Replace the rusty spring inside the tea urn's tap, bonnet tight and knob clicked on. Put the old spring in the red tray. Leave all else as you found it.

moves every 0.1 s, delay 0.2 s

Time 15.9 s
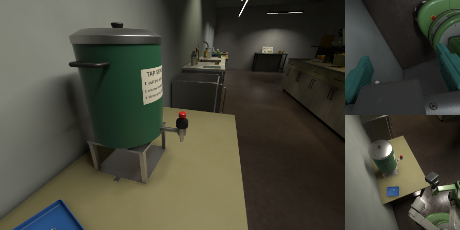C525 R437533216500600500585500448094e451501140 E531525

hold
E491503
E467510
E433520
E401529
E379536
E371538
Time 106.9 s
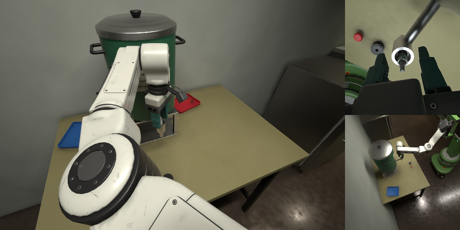C540 R489599358500600500541500591055e482548276 E480540

hold
hold
R500499500
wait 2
R501496500
R500486500
R500476499500499500500
R501472497500495500500
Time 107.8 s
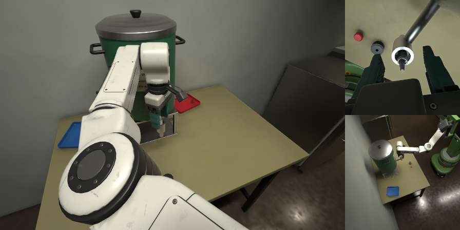C540 R489596358500600500541500591058e482547276 E480540

R502472493500490500500e495485497
R504480483500488500500
R505488473500488500500
R507498464500488500500e481499471
R509506460500487500500e479494465
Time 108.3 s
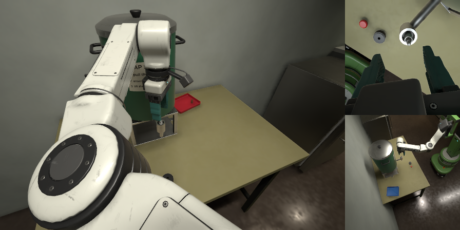C540 R491584351500600500525500597058e478543271 E480540

R508518461500487499500e482502465
R507530466499488499500e488516470
R506541473499488499500e493525475
R505548481500488499500e498529482
R503552487500487500500e501530485
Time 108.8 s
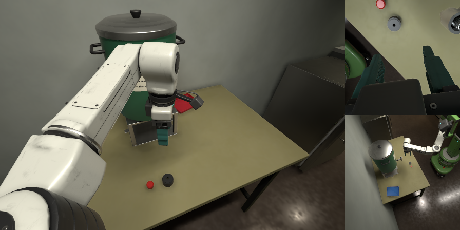C540 R495597332500600500502500600058e470548254 E480540

R502552492500487500500e504530490
R501552496500488500500e507530494
R500550499500489500500e509530496
R500544499500491500500e510530497
R500536499500494500500
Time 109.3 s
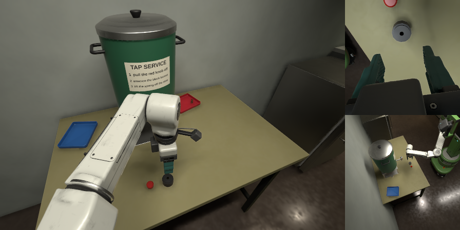C540 R495625328500600500479500598058e472564249 E480540

R500527500500497500500
R500519500
R500510500
hold
hold
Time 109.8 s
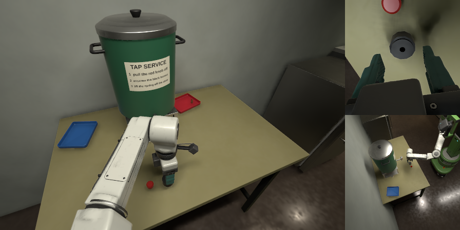C540 R495638328500600500473500596058e476572248 E480540

R500507500
R500516500
R501520500
R500519499
R500517499e503505500
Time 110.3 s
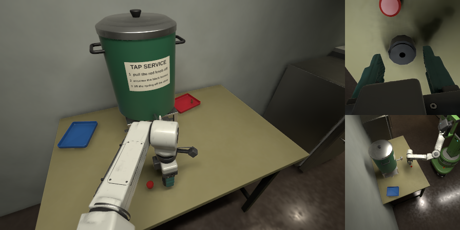C540 R495644328500600500473500596058e477575248 E480540

R500513500
R500506500
hold
hold
hold
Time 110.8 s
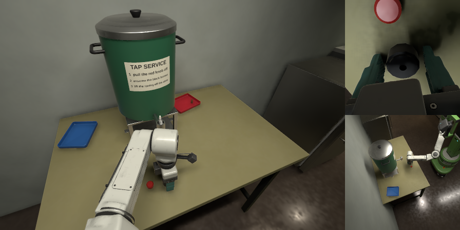C540 R495650328500600500473500596058e478577248 E480540

hold
R501500500500500500474
hold
hold
hold
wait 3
